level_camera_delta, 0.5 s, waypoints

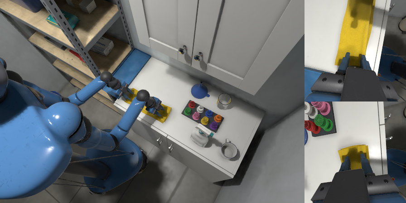R -82 1180 461, 36 93 -7, -50 13 -85, 34. L -290 1180 590, 46 88 -15, -52 13 -84, 34. Base. Camera 1246, -10 91 41, 99 11 0

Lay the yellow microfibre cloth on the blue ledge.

R505504522480503495500 L514505517487501508500 B500500500
